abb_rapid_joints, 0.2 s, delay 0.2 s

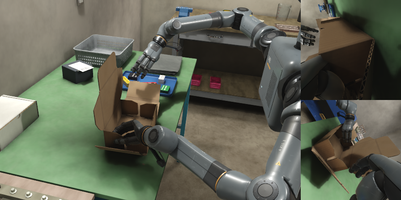R joints 62 87 -61 107 126 -41 -74, 606 -238 1014, 45 10 -89, 7 99 14, 88, tips 17 -5 123, 28 99 125, 6 99 124, -17 99 121. L joints 21 61 -47 114 21 -16 -34, 616 144 908, 88 1 -48, -2 100 0, 0, tips 15 -37 123, 24 -51 125, 6 -52 123, -13 -52 121. Torso joints 644. Base. Camera 380 963 1548, 14 -86 -49, -98 -18 5
T_ROB_R: MoveAbsJ [61.8,87.3,-60.6,107.3,126.1,-40.9,-73.8], vmax, fine, tool0;
T_ROB_R: g_MoveTo 87.8;
T_ROB_R: Set_thumb [17.1,-5.5,123.3];
T_ROB_R: Set_index [28.3,98.6,124.6];
T_ROB_R: Set_middle [5.6,99.2,124.4];
T_ROB_R: Set_ring [-17.3,98.9,121.2];
T_ROB_L: MoveAbsJ [21.2,61.0,-47.2,114.5,20.6,-16.3,-33.6], vmax, fine, tool0;
T_ROB_L: g_MoveTo 0.0;
T_ROB_L: Set_thumb [15.1,-37.0,123.2];
T_ROB_L: Set_index [23.8,-51.1,124.6];
T_ROB_L: Set_middle [5.6,-52.2,123.1];
T_ROB_L: Set_ring [-13.0,-51.8,121.2];
Set_torso [644.3];
Set_base [0.0,0.0,0.0];

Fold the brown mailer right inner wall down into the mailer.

T_ROB_R: MoveAbsJ [49.8,86.3,-56.0,96.3,144.7,-42.0,-103.6], vmax, fine, tool0;
T_ROB_R: g_MoveTo 87.7;
T_ROB_R: Set_thumb [17.2,-5.5,123.3];
T_ROB_R: Set_index [27.9,98.7,124.6];
T_ROB_R: Set_middle [5.6,98.7,124.1];
T_ROB_R: Set_ring [-17.7,99.0,121.2];
T_ROB_L: MoveAbsJ [19.2,59.6,-46.2,113.2,18.5,-15.1,-34.4], vmax, fine, tool0;
T_ROB_L: Set_thumb [20.0,-55.3,116.1];
T_ROB_L: Set_index [22.9,-40.4,119.6];
T_ROB_L: Set_middle [5.6,-49.4,121.8];
T_ROB_L: Set_ring [-13.0,-48.7,120.0];
Set_torso [642.4];
Set_base [-0.1,0.0,0.0];
